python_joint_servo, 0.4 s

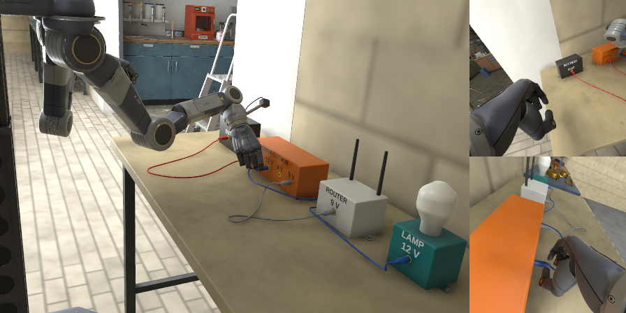R joints -18 46 -6 51 -38 -104 125, 596 -165 37, 31 -10 -95, -24 -97 2, 8, tips 18 30 107, 18 63 108, 6 43 74, -10 41 65, -22 39 60. L joints 95 16 -28 132 67 -112 -10, 310 329 195, 22 -33 -92, -97 -9 -21, 5, tips 18 -32 106, 18 -62 108, 6 -43 74, -10 -40 66, -21 -39 59. Torso joints 632. Base. Camera -41 -1259 499, 43 85 -32, 90 -43 7
right.servo_j([-0.317, 0.801, -0.109, 0.894, -0.658, -1.823, 2.181])
right.gripper.move(0.008)
right.move_thumb(0.018, 0.030, 0.107)
right.move_index(0.018, 0.063, 0.108)
right.move_middle(0.006, 0.043, 0.074)
right.move_ring(-0.010, 0.041, 0.065)
right.move_little(-0.022, 0.039, 0.060)
left.servo_j([1.658, 0.274, -0.484, 2.307, 1.176, -1.947, -0.183])
left.gripper.move(0.005)
left.move_thumb(0.018, -0.032, 0.106)
left.move_index(0.018, -0.062, 0.108)
left.move_middle(0.006, -0.043, 0.074)
left.move_ring(-0.010, -0.040, 0.066)
left.move_little(-0.021, -0.039, 0.059)
torso.move(0.632)
base.move(0.000, 0.000, 0.000)

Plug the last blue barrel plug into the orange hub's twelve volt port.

right.servo_j([-0.282, 0.647, -0.157, 1.125, -0.673, -1.715, 2.084])
right.move_thumb(0.018, 0.031, 0.107)
right.move_index(0.017, 0.064, 0.108)
right.move_ring(-0.010, 0.040, 0.066)
right.move_little(-0.021, 0.040, 0.059)
left.move_little(-0.021, -0.039, 0.060)
